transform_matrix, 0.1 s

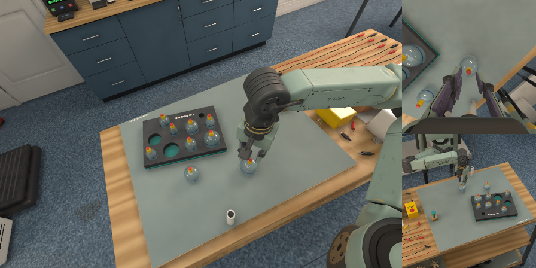R 529 97 117, 0 0 -100, -70 -71 0, 31. Base. Camera 296 251 624, 57 -5 -82, -25 -96 -11
matrix: 0.710 -0.705 0.002 0.529 -0.705 -0.710 -0.001 0.097 0.002 -0.001 -1.000 0.117; gripper: 0.031
base: 0.000 0.000 0.000

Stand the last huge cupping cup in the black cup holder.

matrix: 0.709 -0.705 0.000 0.529 -0.705 -0.709 -0.001 0.098 0.000 0.001 -1.000 0.115
